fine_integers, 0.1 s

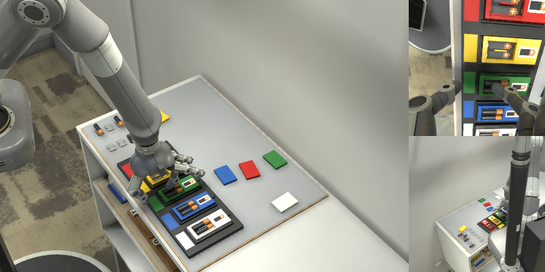R 448 -133 63, 6 2 -100, 95 29 7, 56, tips 0 -41 176, 30 125 157, 0 38 177, -30 124 157. Base. Camera 299 -1163 1248, 19 70 -69, 96 -29 -2
44795,-13345,6308,18419,24943,817,5553,0,-4085,17589,3034,12457,15716,0,3797,17670,-3034,12400,15742,0,0,0

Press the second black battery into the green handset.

44650,-13394,6351,18473,25009,641,5635,0,-4051,17588,3034,12450,15733,0,3888,17826,-3034,12356,15800,-5,1,0
